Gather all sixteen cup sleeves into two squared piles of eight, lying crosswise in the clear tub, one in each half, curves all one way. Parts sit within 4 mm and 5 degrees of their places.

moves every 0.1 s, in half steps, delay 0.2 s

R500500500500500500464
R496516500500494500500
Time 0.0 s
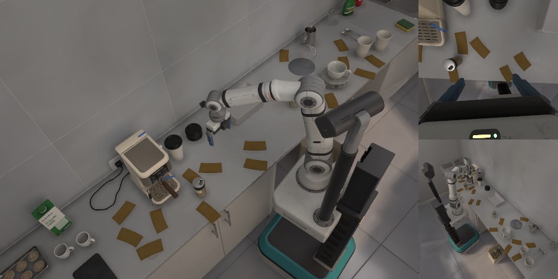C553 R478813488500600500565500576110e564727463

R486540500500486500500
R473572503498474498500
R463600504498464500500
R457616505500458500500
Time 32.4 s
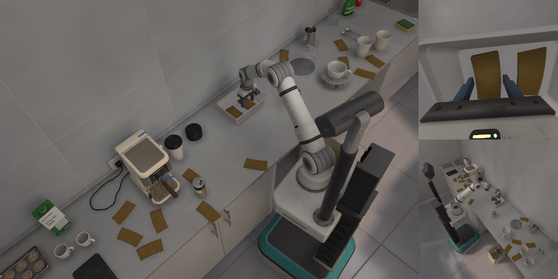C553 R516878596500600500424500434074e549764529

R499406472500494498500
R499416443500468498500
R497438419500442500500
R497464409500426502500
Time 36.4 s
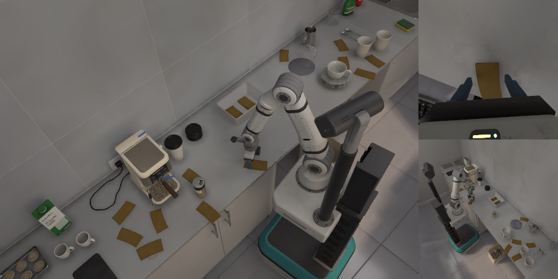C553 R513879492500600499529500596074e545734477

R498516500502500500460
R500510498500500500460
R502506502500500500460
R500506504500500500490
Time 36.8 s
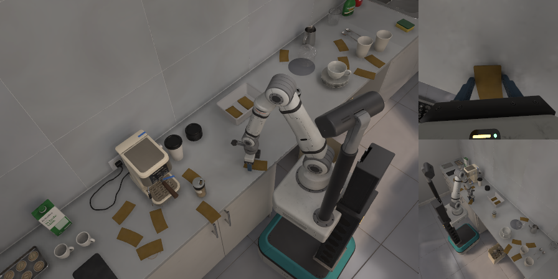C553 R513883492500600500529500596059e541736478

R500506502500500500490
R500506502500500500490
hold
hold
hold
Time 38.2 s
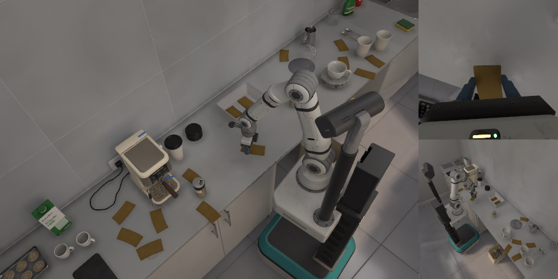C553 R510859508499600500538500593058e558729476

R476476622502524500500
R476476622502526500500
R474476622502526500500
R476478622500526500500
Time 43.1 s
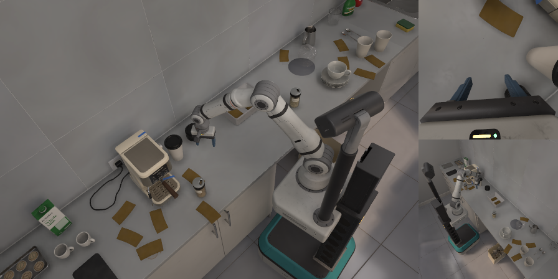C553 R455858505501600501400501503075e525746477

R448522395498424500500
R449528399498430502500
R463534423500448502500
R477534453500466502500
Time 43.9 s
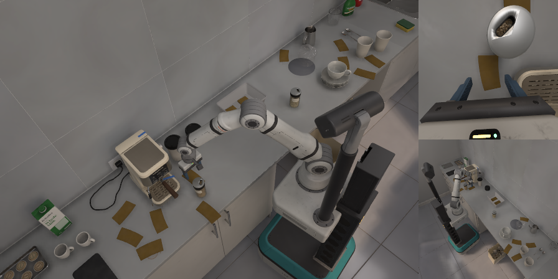C553 R440868475501600500429500430075e513754465

hold
hold
R500522500
R500544500
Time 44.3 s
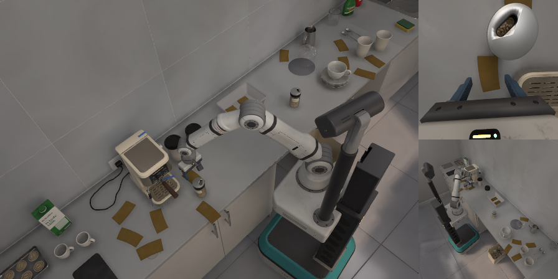C553 R440869475500600500429500430075e513754466

R500554500
R500548500
R502538500
R502528500502498500460
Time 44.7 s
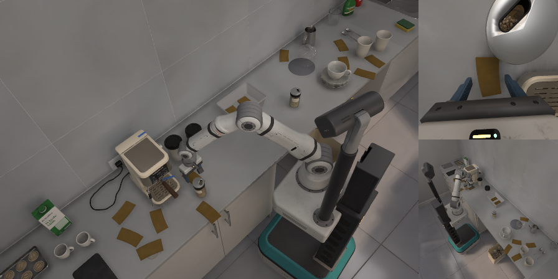C553 R440878475500600500429500430075e509759466

R500518500502498500460
R500508498500500500460
R502504500500502500460
R502504500500500500490
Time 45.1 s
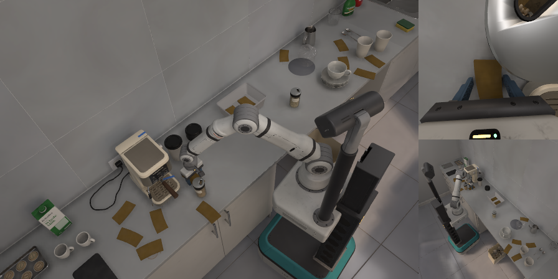C553 R440883475500600500430500429060e507761466

R502504500500500500490
R502504500500500500490
hold
hold
hold
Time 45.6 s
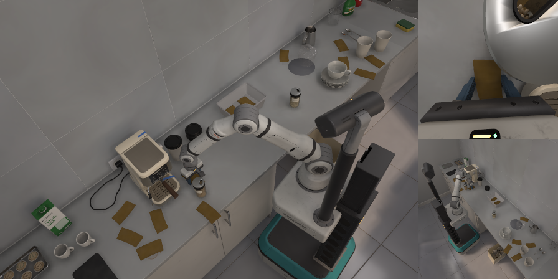C553 R440883475499600501429500429059e507761466

R502476502
R504444504
R512416520500512500500
R523410541500528500500
R536422571500548500500
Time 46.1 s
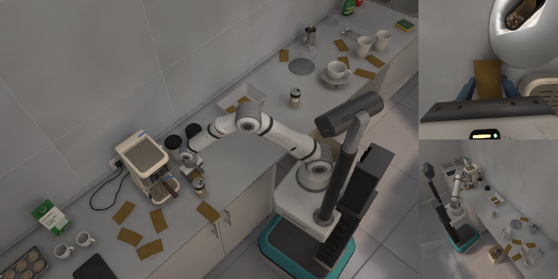C553 R441873476500600501427500431059e512755466

R548442592500564498500
R555462599500574498500
R553476597500578498500
R550484592500580500500
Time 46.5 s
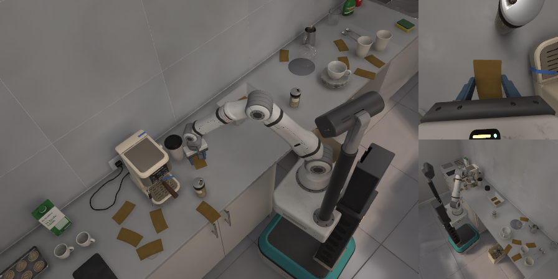C553 R450860494500600500405500468059e523747474

R546488590500580500500
R545490584500580498500
R545492582500580498500
R543492580502580498500
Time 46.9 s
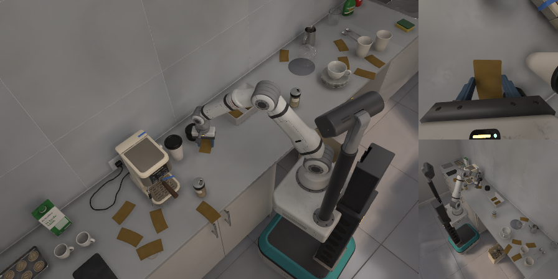C553 R460857513500600499404500526059e529745482

R543490580502580498500
R541490577502580500500
R541490577500580500500
R543490580500580500500
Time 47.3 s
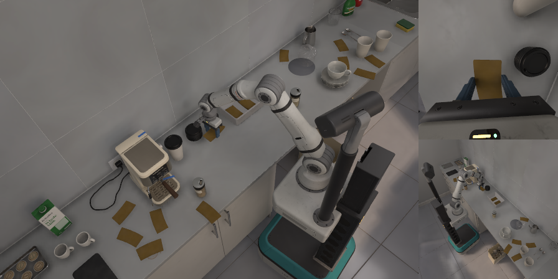C553 R468855530500600500435500576059e533744489

R543490580500580498500
R543490582500580498500
R545492584500580500500
R546492588502580500500
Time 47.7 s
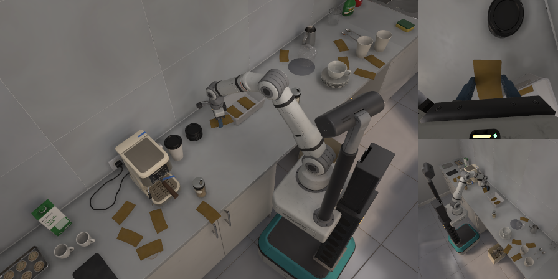C553 R477853547500600499488501599059e537745496

R550492592502580498500
R553502597500580498500
R553516601500576500500
R548540588500566500500
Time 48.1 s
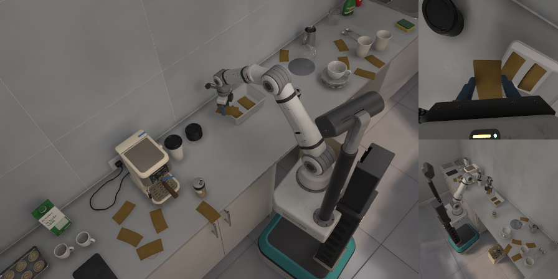C553 R487852566500600500545500589059e541748506

R536562569502552500500
R521588541502532500500
R510600517
R504588504500502500500
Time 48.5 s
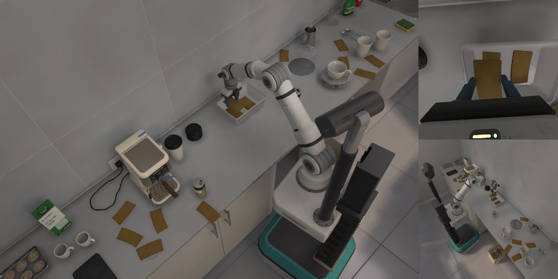C553 R495864581500600499576501566059e541757517

R500562500
R500538500502500500500
R500522498
hold
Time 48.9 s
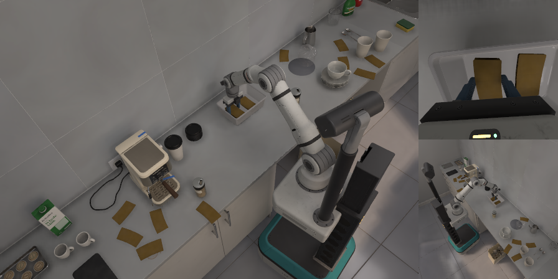C553 R495879582500600500576500565059e538764522

hold
hold
R500500500500500500510
R500500500500500500506
hold
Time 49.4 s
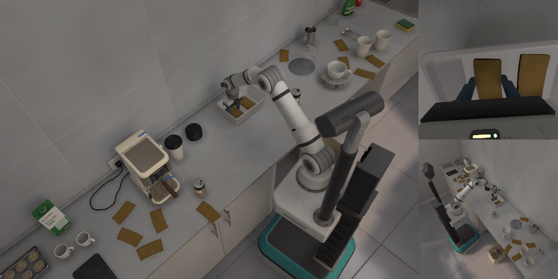C553 R495880582500600500576500565059e538764522

hold
R502486498500500500509
R502460498
R515434492
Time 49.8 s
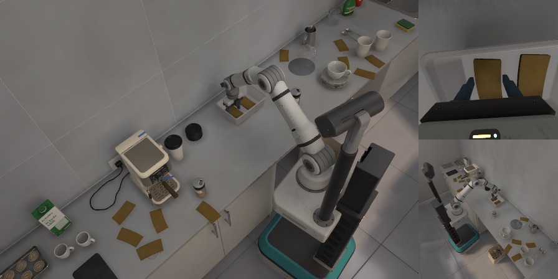C553 R495880582500600500576500565065e538764522

R536418482
R564422467500504500500
R588436454498510500500
R603454444498516500500
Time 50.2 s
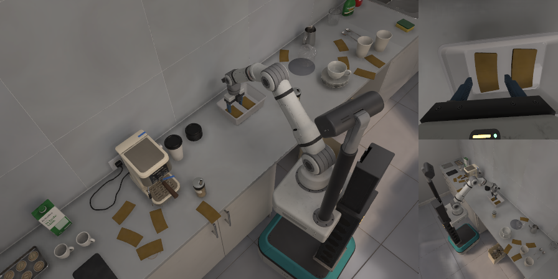C553 R501866580500600500576500565074e545752515

R610468440500520500500
R614476439500524498500
R614480439498526498500
R614482439498526498500
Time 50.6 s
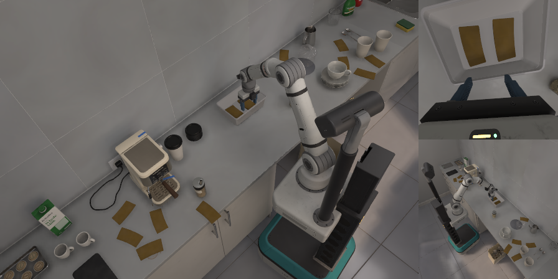C553 R522857568499600500584500555074e559739503

R614482441500526500500
R616482439500526500500
R616484439498526498500
R612488441498524498500
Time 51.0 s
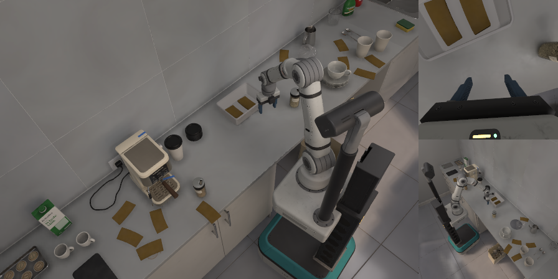C553 R546853556499600500593501538074e572731490

R605496446498520498500
R584508455500514498500
R554522472500508498500
R526524487498504498500
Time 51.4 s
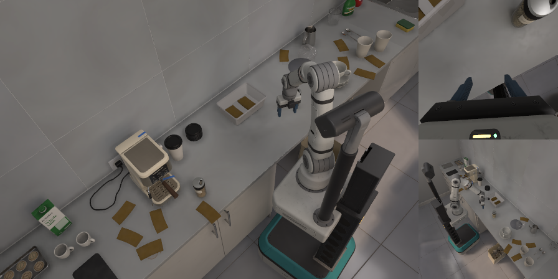C553 R569852544499600500597501523074e581727479

R510514497
R504502500500502500500
hold
hold
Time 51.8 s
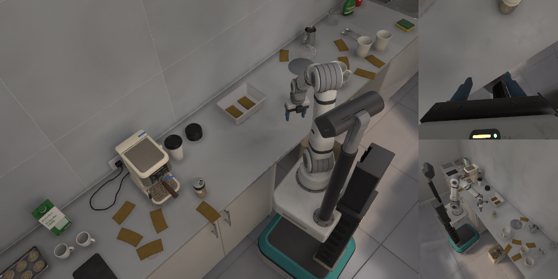C553 R575855541500600499598500520074e581727480

B499500502
B498500510
B496500522
R498500500 B493500537
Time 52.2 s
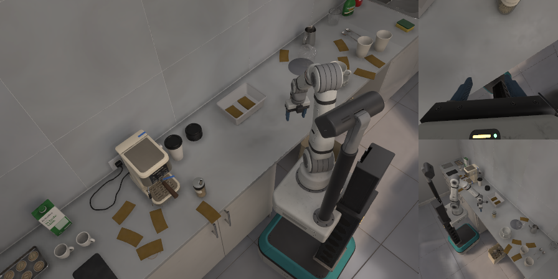C553 R575855541500600500598500519074e582727480

B490500552
B488500566
R500500498500498500500 B486500578
B484499592
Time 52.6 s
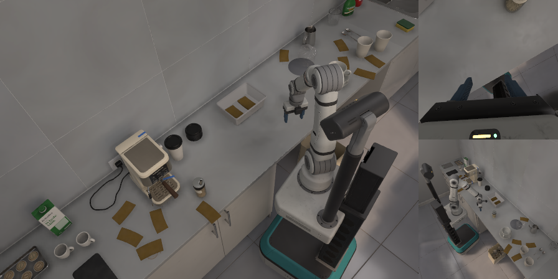C553 R570855538500600500596500527074e582727476

R500500500 B483500601
R498500500 B483500609
B482500616
B481498622
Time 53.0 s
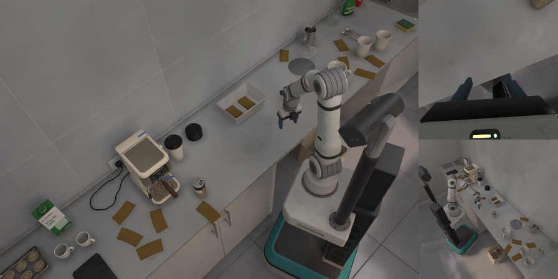C553 R561855528500600500590501544074e582727470

B482499623
B484500622
B482497617
B481496606
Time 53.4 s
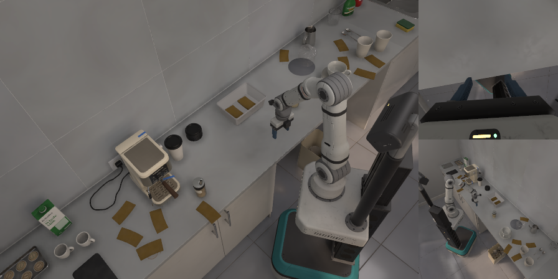C553 R549855513500600499577501563074e583727461

B485501592
B487501585
B487498571
R511500511 B493500559
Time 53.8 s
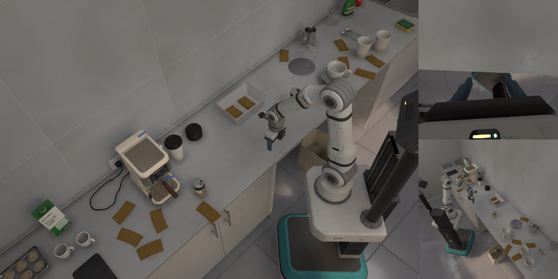C553 R540855496500600500562500579074e586727455

B497502545
B497499526
R507498509 B501499519
R504498504 B509500522
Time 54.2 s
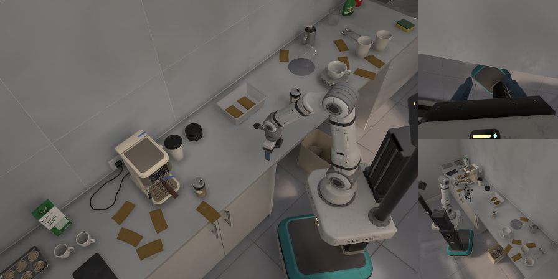C553 R537855487500600500552500585074e587727451

B518500532
B527500543
B536501559
R498500496 B543502572
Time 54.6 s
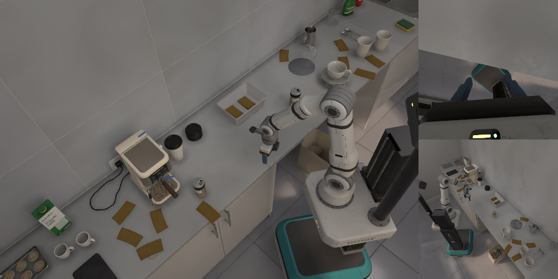C553 R530855482500600500547500588074e580727448

B547501581
R500500502 B550502594
B553505600
B552505601
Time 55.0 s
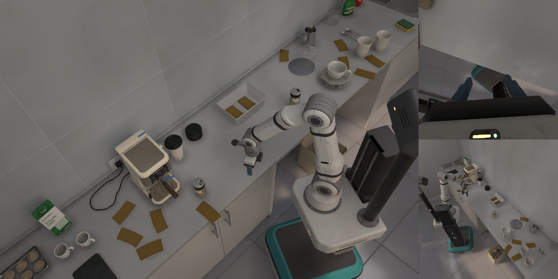C553 R507855465500600499534501594074e560727437

B548504601
R503500506 B547508591
B541509576
R500500496 B532507564
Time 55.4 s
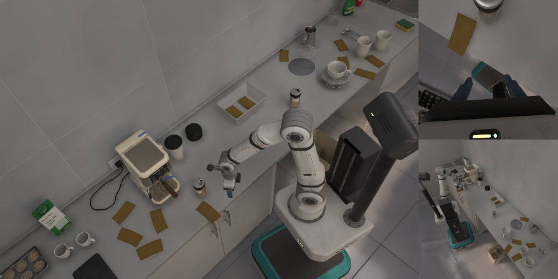C553 R482855436500600499511501599074e540727419

B526511541
R502500500 B518514513
B508513502
R503498512500502500500
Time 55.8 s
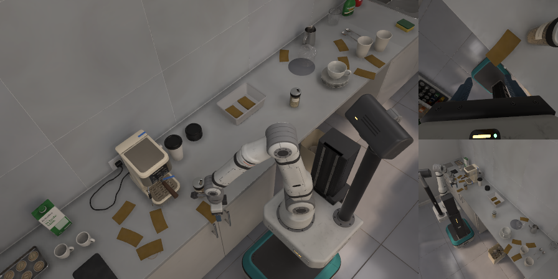C553 R469855411500600500494500600074e531727409

hold
hold
hold
hold
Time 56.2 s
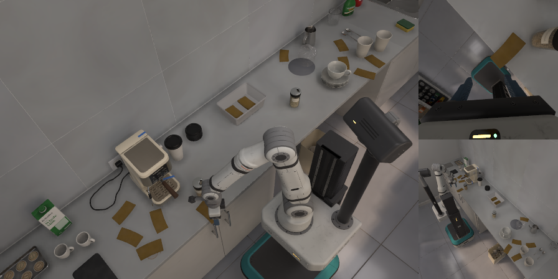C553 R469855410500600500495500600074e530727408

hold
hold
hold
hold
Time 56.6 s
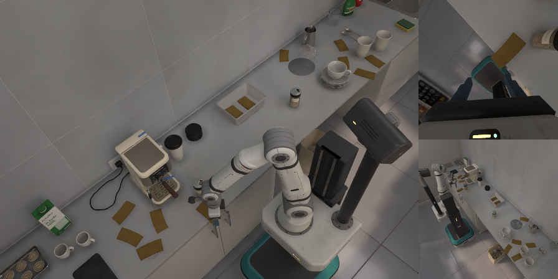C553 R469855410500600500495500600074e530727409

hold
R490512515500516500500 B500500500
R480524534500534502500
R473532545500552500500
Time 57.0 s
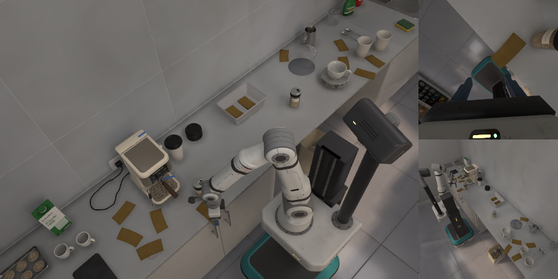C553 R469855411500600500496500600074e529727409

R470534547500566500500
R470536547500572500500
R472536547502570500500
R477530542502556500500
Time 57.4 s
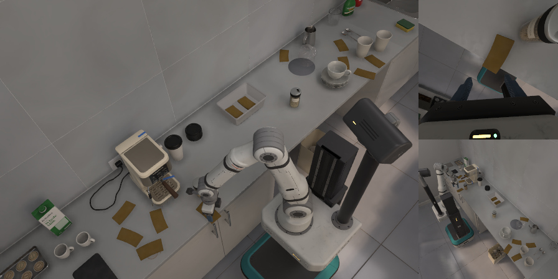C553 R463862420500600500536500593074e518731413

R480522532500538500500
R486514520500522502500
R492510513500512502500
hold
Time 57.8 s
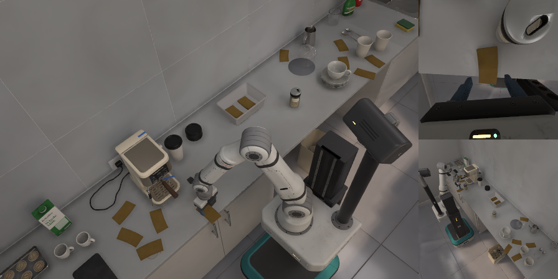C553 R458868428500600499567500574074e511734417

hold
hold
R498522498502500498500
R498544498
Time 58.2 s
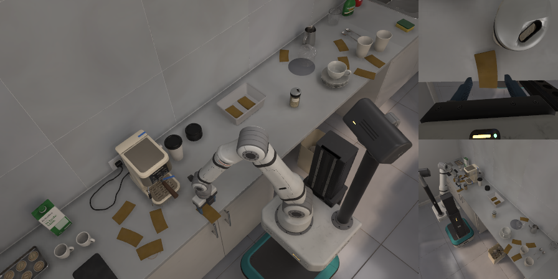C553 R457869429500600499569501572074e510735417

R498554498
R500548500
R502538500
R500528500500500500460
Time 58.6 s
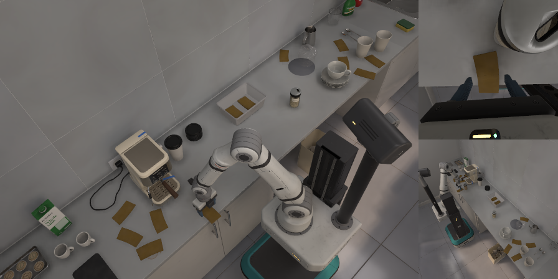C553 R457878428501600500570499572074e502740419

R500516500500502500460
R500508500502500500460
R500504500
R502504500500500500460
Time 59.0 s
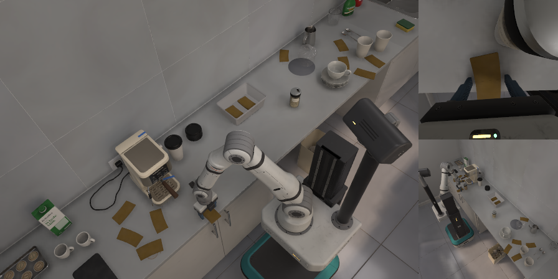C553 R457883428500600500570500572069e498742419

R504504502500502500490
R504504502500500498490
R502504500500500498490
hold
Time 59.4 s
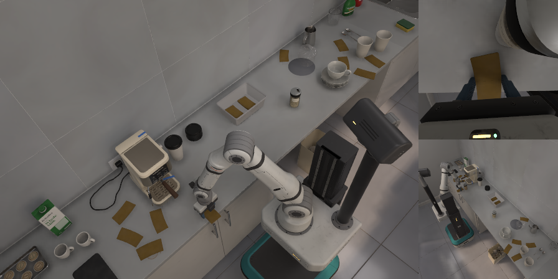C553 R457883428500600501570500571058e499742419

hold
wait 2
R500476500
R502446500500502500500
R520422500500514500500
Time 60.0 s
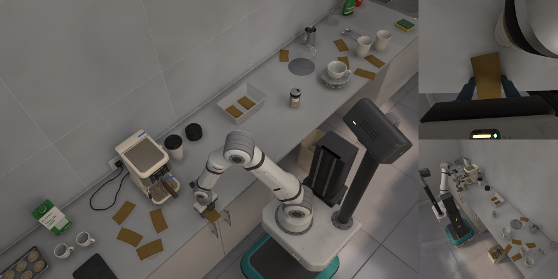C553 R457883428500600501570499572058e500741419

R543416507500530500500
R567428526500552500500
R583446548500568498500
R578464574500576498500
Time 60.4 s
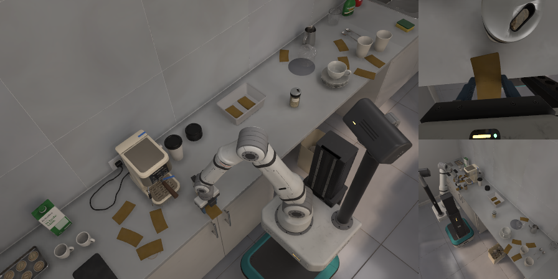C553 R463867430500600501580500560058e518731417

R561476596500580498500
R545484614500578498500
R534488623500576498500
R525492628502574498500
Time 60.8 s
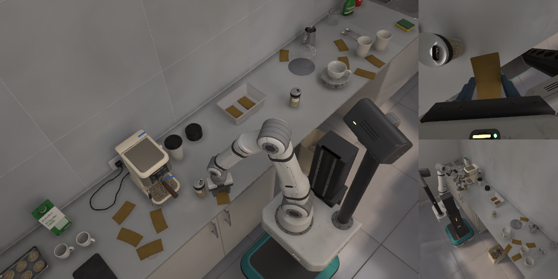C553 R477860446500600500600500509058e529728421

R521494629502572498500
R519494629502568500500
R517496631502568500500
R515496631502568498500
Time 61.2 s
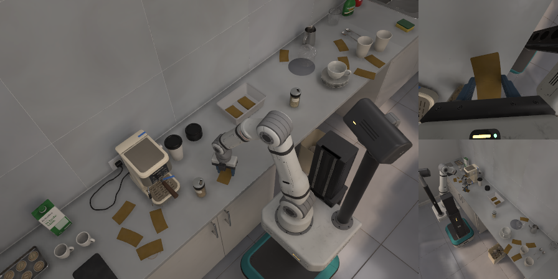C553 R483857473501600499590499457058e528731432

R513496632502568498500
R513496632502566500500
R513498632502566500500
R511498632500566500500
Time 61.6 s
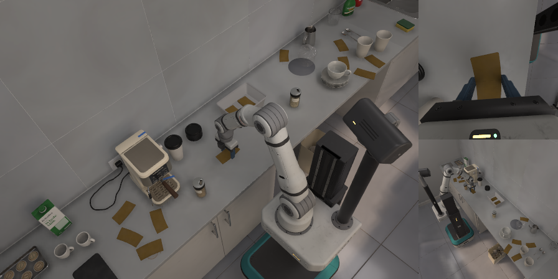C553 R486856500501600499559499419058e526736447

R511498632500566498500
R513498630502566498500
R513498630502566500500
R511498630502566500500
